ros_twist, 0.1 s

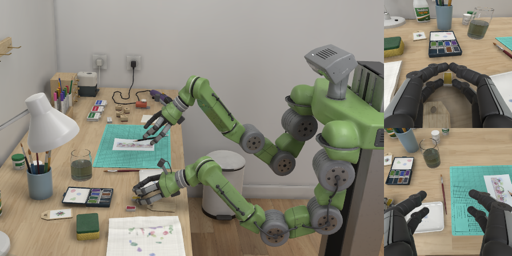R 669 -124 151, 67 0 -74, 0 -100 0, 78, tips 18 -47 147, 18 47 147, -18 47 147, -18 -47 146. L 699 115 32, 88 -16 -44, -17 -98 1, 0, tips 18 8 144, 18 -6 143, -18 -15 146, -18 15 146. Camera 630 1473 811, -7 -93 -37, -100 5 5

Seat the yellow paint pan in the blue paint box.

right_twist: {linear: {x: 0.000, y: 0.000, z: 0.000}, angular: {x: 0.00, y: 0.00, z: 0.00}}
right_gripper: {position: 0.079}
right_thumb: {thumb_x: 0.000, thumb_y: 0.000, thumb_z: 0.000}
right_index: {index_x: 0.000, index_y: 0.000, index_z: 0.000}
right_middle: {middle_x: 0.000, middle_y: 0.000, middle_z: 0.000}
right_ring: {ring_x: 0.000, ring_y: 0.000, ring_z: 0.000}
left_twist: {linear: {x: 0.135, y: 0.006, z: 0.098}, angular: {x: 0.11, y: 0.62, z: 0.17}}
left_gripper: {position: 0.000}
left_thumb: {thumb_x: 0.000, thumb_y: 0.000, thumb_z: 0.000}
left_index: {index_x: 0.000, index_y: 0.000, index_z: 0.000}
left_middle: {middle_x: 0.000, middle_y: 0.000, middle_z: 0.000}
left_ring: {ring_x: 0.000, ring_y: 0.000, ring_z: 0.000}
